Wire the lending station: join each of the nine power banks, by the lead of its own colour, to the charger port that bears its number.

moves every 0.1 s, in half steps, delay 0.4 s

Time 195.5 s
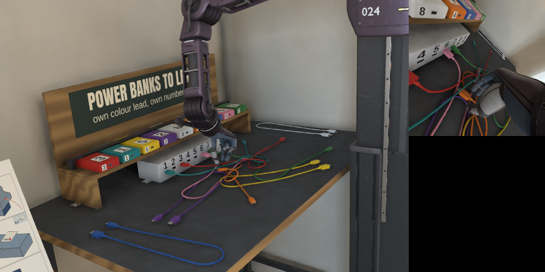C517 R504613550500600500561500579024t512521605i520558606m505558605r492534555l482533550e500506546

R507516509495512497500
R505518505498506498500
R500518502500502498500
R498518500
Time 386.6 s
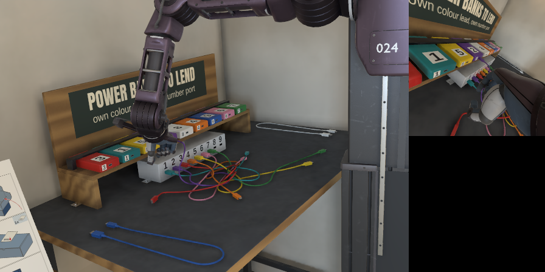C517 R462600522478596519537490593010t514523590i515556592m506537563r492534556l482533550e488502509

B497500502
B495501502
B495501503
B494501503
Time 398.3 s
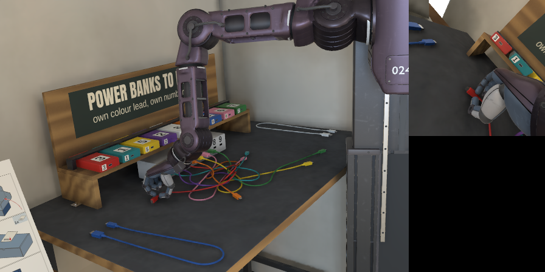C517 R460623514487599505409486538003t515528590i515550592m505537562r492534555l482533550e498519520

R494506501
hold
hold
hold
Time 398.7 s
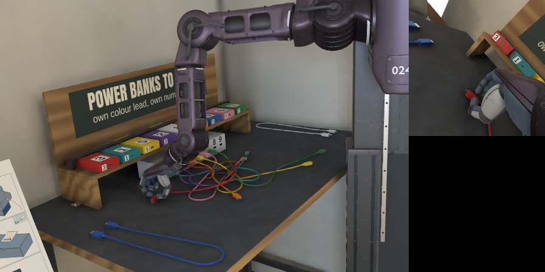C517 R458624515487599505409486538003t515528591i515551592m505537562r492534555l482533550e498520519

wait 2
R500496498502498500500
R498498498
R496500499
hold
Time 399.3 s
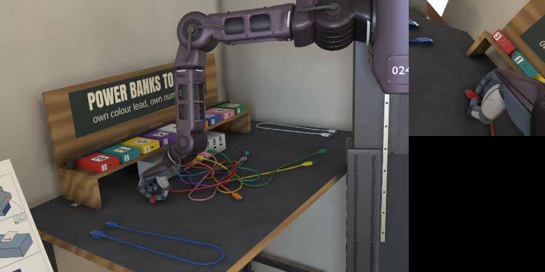C517 R457624515487599505409486538003t515528591i515551592m505537562r492534555l482533550e497520519

hold
hold
hold
R502500498498498498500
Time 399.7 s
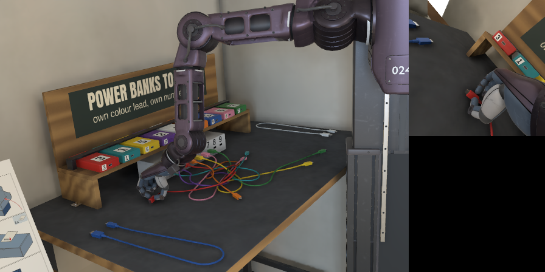C517 R457624515487599506408486537003t515528591i515551592m505537562r492534555l482533550e497520519

R502502498497498492500
R500504500494500487500
R498506500494500485500
R500504500494500487500
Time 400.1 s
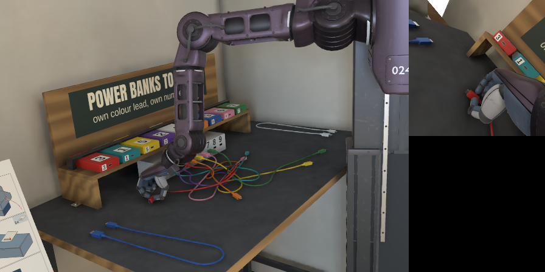C517 R457624515488599505408487537003t515528591i515551592m505537562r492534555l482533550e497520519

R502502498497500490500
R502500498
hold
Ri499500500
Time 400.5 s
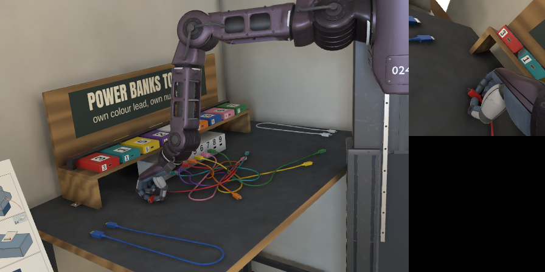C517 R457626515498600501407498537003t515528591i515551592m505537562r492534555l482533550e498519520

hold
Rt500505500i500495500
hold
Ri501495500
Rt500501499i500499499
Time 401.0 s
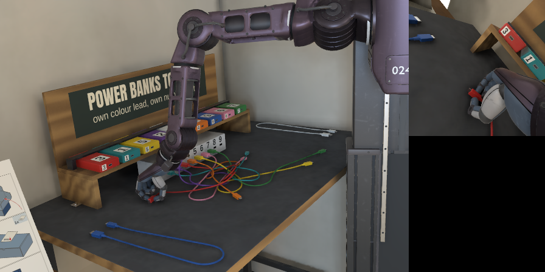C517 R457626515500600500407500537003t515528591i515551592m505537562r492534555l482533550e498519520

Rt501505497i501495497m500500498r500500499l500500499
Rt501508494i502492494m500500497r500500497l501500498
Rt501509494i502491494
Rt501510495i502491495m500500497l501500498
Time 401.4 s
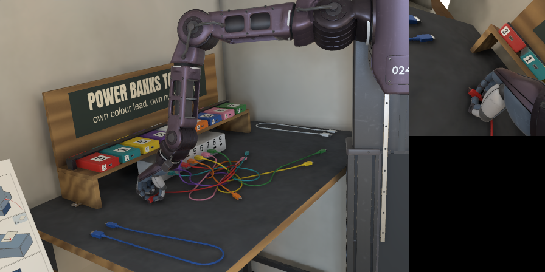C517 R457626515500600500407500537000t515530591i515548592m505537562r492534555l482533550e498519520

Rt501509496m500500497r500500498l501500498
Rr500500498
Ri498491495m500500497r500500498l500500498
hold
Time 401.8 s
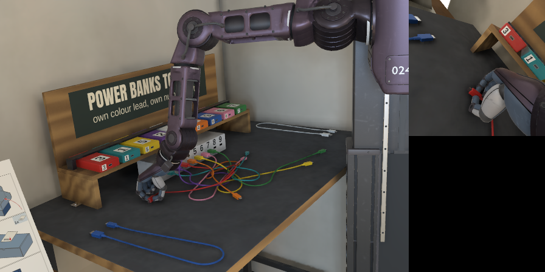C517 R457626515500600500407500537000t515532589i517547591m505537559r492534553l483533548e498519520

Rt503508496m500500498r500500498l500500498
Rm500500498r500500498
hold
Rt503506497
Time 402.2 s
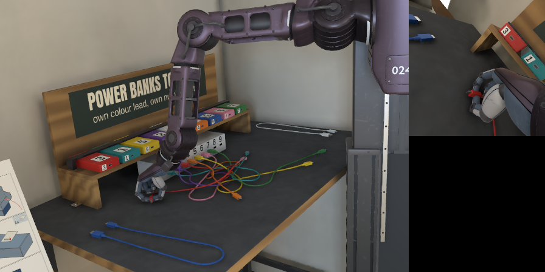C517 R457626515500600500407500537000t514532589i521546591m505537556r492534551l482533546e498519520

Rt501502499i498496498m500500501
Rt500499500i501501500r500500501l500500501
Rt499497500i501503500
Rt500495500i502505500
